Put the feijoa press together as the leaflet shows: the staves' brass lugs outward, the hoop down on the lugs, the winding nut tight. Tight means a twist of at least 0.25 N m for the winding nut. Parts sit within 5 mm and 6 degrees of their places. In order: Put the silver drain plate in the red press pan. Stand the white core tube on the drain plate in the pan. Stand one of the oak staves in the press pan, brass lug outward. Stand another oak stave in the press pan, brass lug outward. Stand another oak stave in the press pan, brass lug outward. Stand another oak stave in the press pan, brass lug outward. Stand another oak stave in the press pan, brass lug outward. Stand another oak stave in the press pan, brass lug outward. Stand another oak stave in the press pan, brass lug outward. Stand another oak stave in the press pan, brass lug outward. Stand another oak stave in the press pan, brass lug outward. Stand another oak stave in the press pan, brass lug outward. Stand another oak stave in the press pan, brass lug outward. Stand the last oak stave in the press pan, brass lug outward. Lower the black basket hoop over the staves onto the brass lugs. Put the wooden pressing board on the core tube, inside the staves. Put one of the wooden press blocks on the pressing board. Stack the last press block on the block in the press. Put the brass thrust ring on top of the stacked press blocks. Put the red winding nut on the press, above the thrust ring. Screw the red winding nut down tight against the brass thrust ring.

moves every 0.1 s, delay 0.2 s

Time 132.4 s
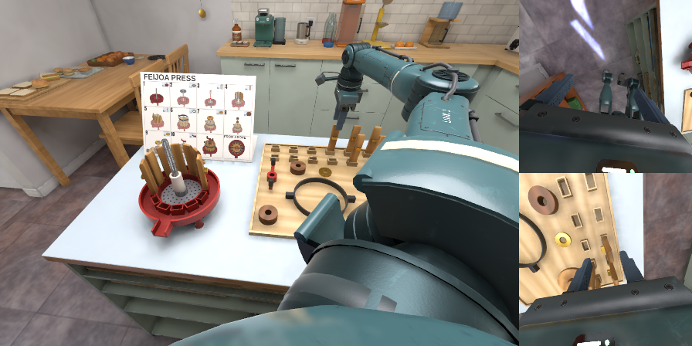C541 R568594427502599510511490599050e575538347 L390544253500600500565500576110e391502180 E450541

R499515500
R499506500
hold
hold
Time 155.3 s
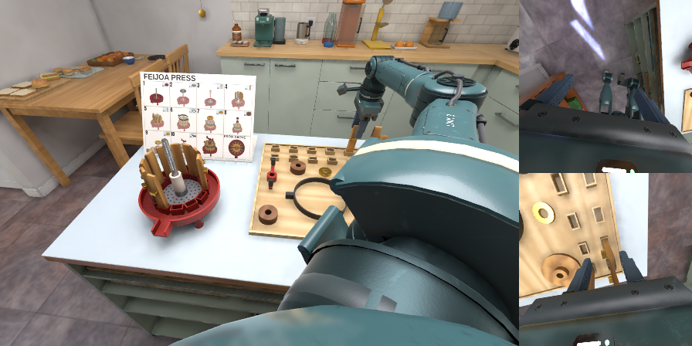C541 R585601425502599510511490599050e578540344 L390544253500600500565500576110e391502180 E450541

hold
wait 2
R501499500500500500460
R501500501500500500460
R501500501500500500460
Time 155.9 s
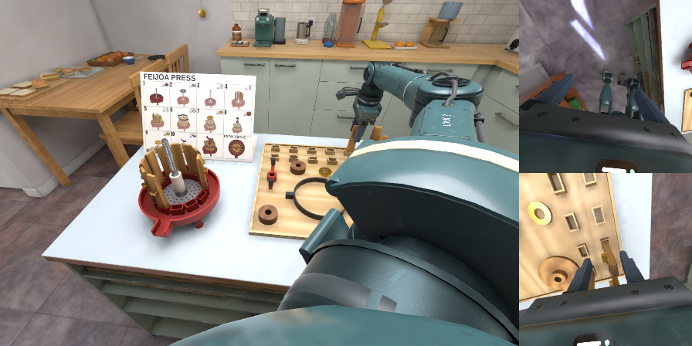C541 R585603425502599510511489599050e578540345 L390544253500600500565500576110e391502180 E450541

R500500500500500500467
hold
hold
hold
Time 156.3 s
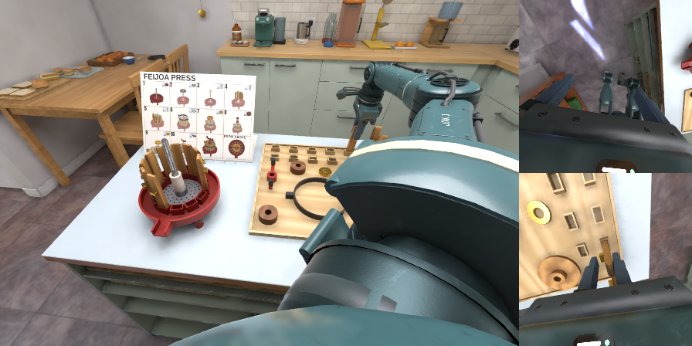C541 R585603425502599510511489599022e577540345 L390544253500600500565500576110e391502180 E450541

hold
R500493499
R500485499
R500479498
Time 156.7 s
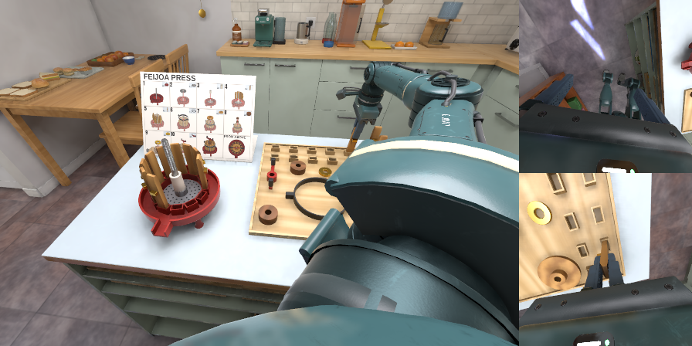C541 R585603425502599510511489599011e577540345 L390544253500600500565500576110e391502180 E450541

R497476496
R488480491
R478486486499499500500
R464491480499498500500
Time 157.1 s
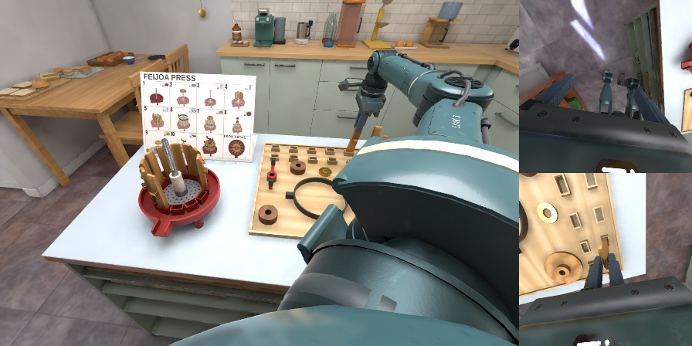C541 R585595424502599510511489599012e580540343 L390544253500600500565500576110e391502180 E450541

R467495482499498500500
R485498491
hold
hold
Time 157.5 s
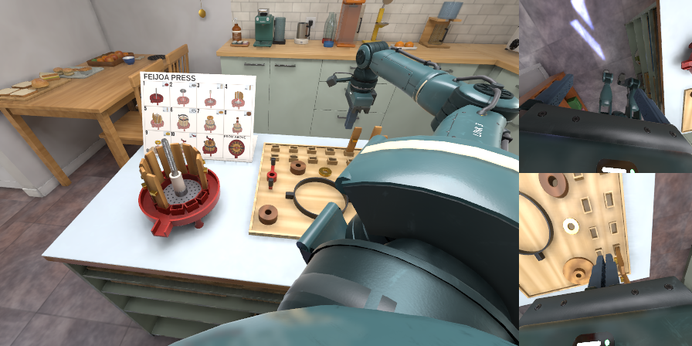C541 R572590417502599510509490599003e586541338 L390544253500600500565500576110e391502180 E450541

R505496503500500500532
R510492506
R517490511500501500500
R522492514
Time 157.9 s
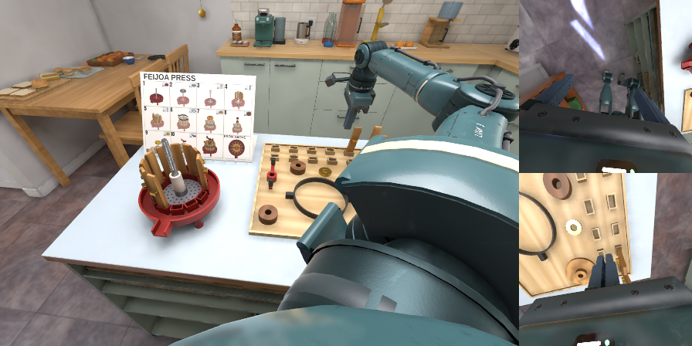C541 R572590417502600509509490599005e586540338 L390544253500600500565500576110e391502180 E450541

R518500512500501500500
R511509507
R505513503
R502511501
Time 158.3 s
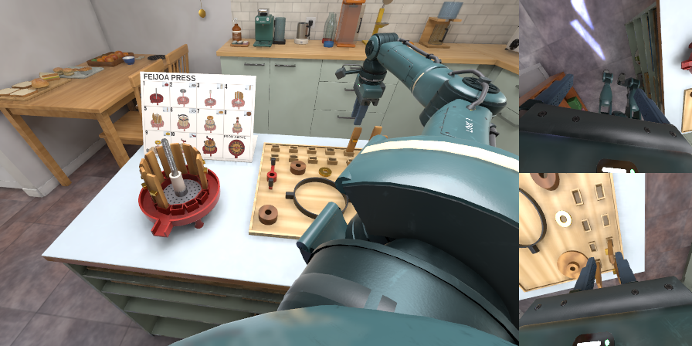C541 R580587422502600509511491599035e581539342 L390544253500600500565500576110e391502180 E450541

R500506500
R500502500
hold
hold
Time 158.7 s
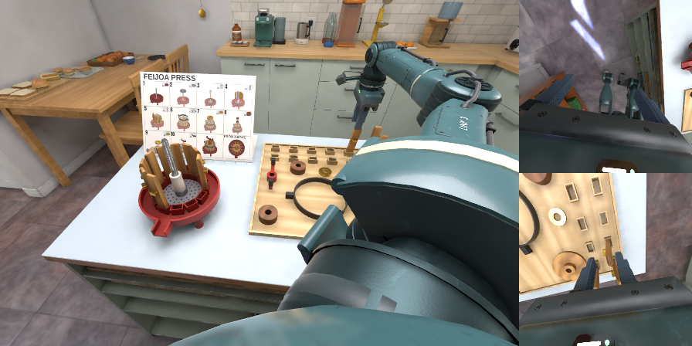C541 R582591422502600509511491599035e581539342 L390544253500600500565500576110e391502180 E450541

R505500503
R509501506501501500500
R509507506
R507513504
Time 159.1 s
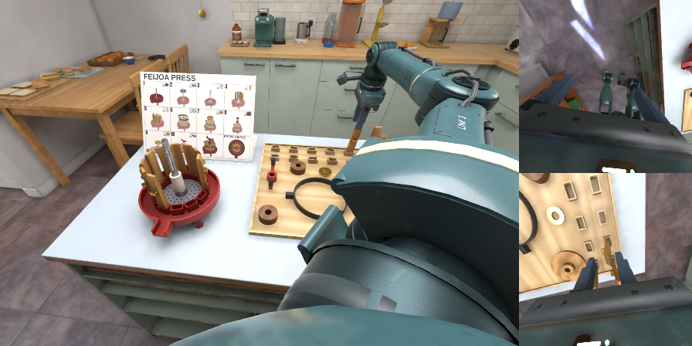C541 R583592423502600510511490599035e580539343 L390544253500600500565500576110e391502180 E450541

R504519502
R501523501
R500520500
R500512500
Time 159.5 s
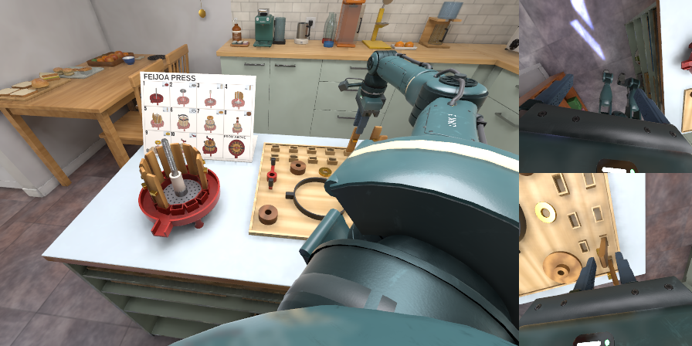C541 R586598425502599510512490599035e578539345 L390544253500600500565500576110e391502180 E450541

R500505500
hold
hold
R500500499500500500471
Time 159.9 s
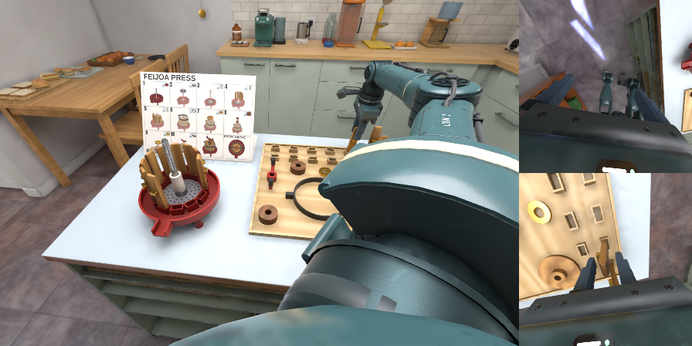C541 R586603425502599510512490599035e577540345 L390544253500600500565500576110e391502180 E450541

hold
hold
hold
hold
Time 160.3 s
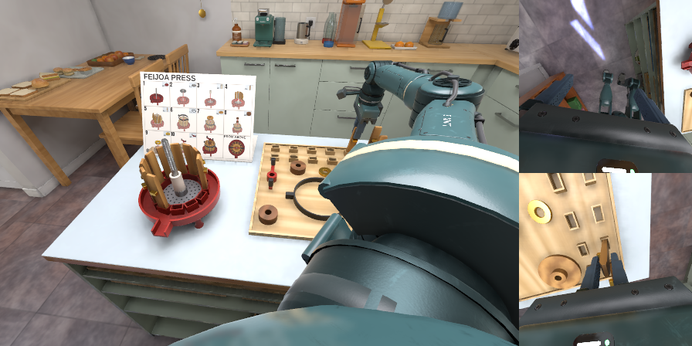C541 R586603425502599510512490599016e578540345 L390544253500600500565500576110e391502180 E450541

hold
hold
R500493499
R499485498
R499478497
